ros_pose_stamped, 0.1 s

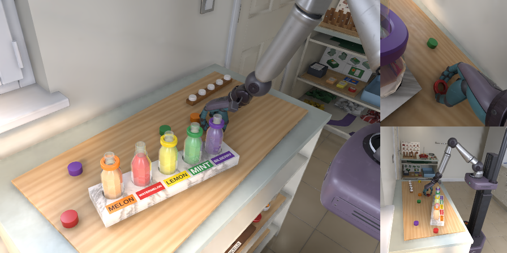R 552 -37 867, 0 0 -100, 98 21 0, 37, tips 15 18 124, 24 70 125, 7 71 125, -9 41 63, -21 39 57. Base. Camera 86 649 1491, 51 -62 -60, -73 -68 7
pose: {position: {x: 0.5521, y: -0.0370, z: 0.8673}, orientation: {x: -0.628, y: -0.779, z: 0.000, w: 0.001}}
gripper: {position: 0.0367}
thumb: {thumb_x: 0.0154, thumb_y: 0.0185, thumb_z: 0.1244}
index: {index_x: 0.0238, index_y: 0.0699, index_z: 0.1253}
middle: {middle_x: 0.0066, middle_y: 0.0705, middle_z: 0.1253}
ring: {ring_x: -0.0094, ring_y: 0.0406, ring_z: 0.0631}
little: {little_x: -0.0209, little_y: 0.0388, little_z: 0.0572}
base: {forward: 0.0000, left: 0.0000, turn_left: 0.000}

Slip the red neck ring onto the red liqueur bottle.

pose: {position: {x: 0.5519, y: -0.0361, z: 0.8736}, orientation: {x: -0.628, y: -0.779, z: -0.001, w: 0.001}}
gripper: {position: 0.0215}
thumb: {thumb_x: 0.0161, thumb_y: 0.0361, thumb_z: 0.1205}
index: {index_x: 0.0228, index_y: 0.0609, index_z: 0.1233}
middle: {middle_x: 0.0055, middle_y: 0.0616, middle_z: 0.1226}
ring: {ring_x: -0.0104, ring_y: 0.0406, ring_z: 0.0601}
little: {little_x: -0.0199, little_y: 0.0398, little_z: 0.0542}
base: {forward: -0.0001, left: -0.0001, turn_left: 0.000}
